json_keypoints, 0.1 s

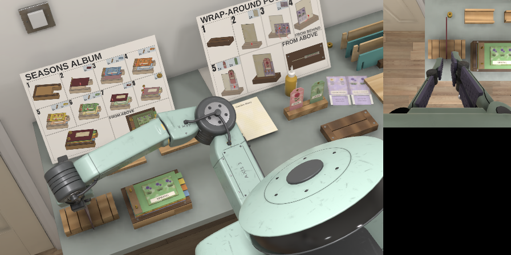R 635 346 191, 45 -2 -89, -5 -100 0, 16. Base. Camera -224 288 1337, 62 -19 -76, -39 -92 -9
{"arm": {"points": [580.1, 349.3, 298.4, 635.5, 364.2, 191.5, 633.6, 328.6, 191.5]}, "base": [0.0, 0.0, 0.000]}

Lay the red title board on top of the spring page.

{"arm": {"points": [580.2, 349.5, 298.9, 635.5, 364.7, 191.9, 633.6, 329.1, 191.8]}}
